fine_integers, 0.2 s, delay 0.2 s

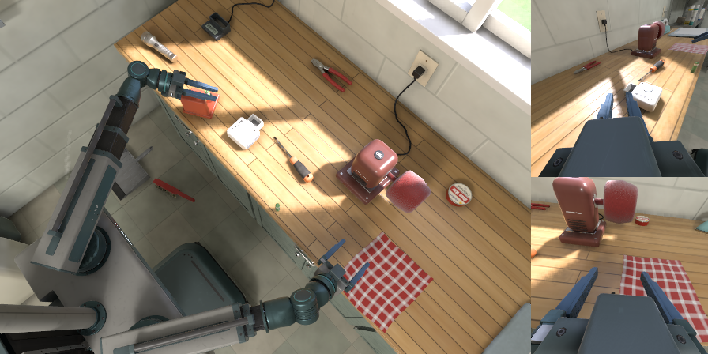R 619 -358 81, 86 3 -50, 3 -100 0, 80. L 650 307 120, 63 -70 -34, -74 -67 1, 22. Camera 359 -346 1169, 20 29 -94, 75 -66 -4
61902,-35831,8060,-27112,-452,-15550,8000,64979,30705,12003,20522,-9045,14385,2236

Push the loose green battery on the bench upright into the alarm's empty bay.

61902,-35839,8071,-27107,-455,-15549,8000,62734,21301,11077,21578,-8268,14516,2236
